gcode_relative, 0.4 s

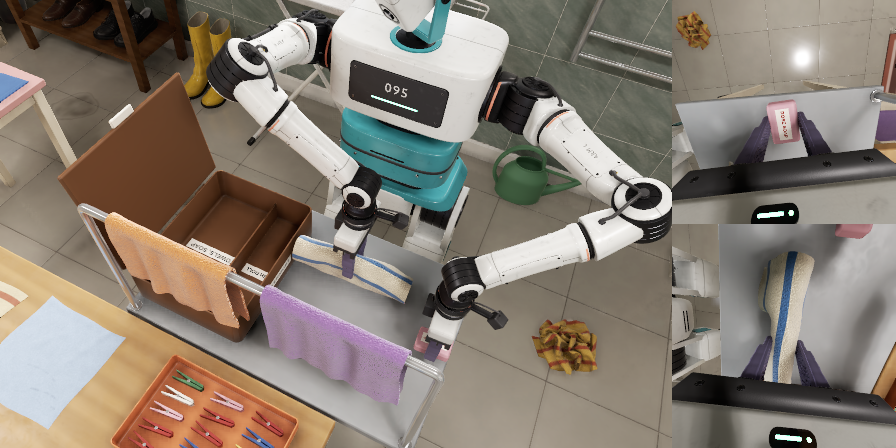R 348 22 92, 0 0 -100, 100 0 0, 43. L 428 251 58, 0 0 -100, 100 5 0, 50. Base. Camera 950 232 1066, -56 -24 -79, -44 90 4

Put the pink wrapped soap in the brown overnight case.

T1 G91 G1 X0.0 Y0.0 Z0.0 A0.0 B0.0 C0.0 S40.7
T2 G91 G1 X0.0 Y0.0 Z0.0 A0.0 B0.0 C0.0 S47.1
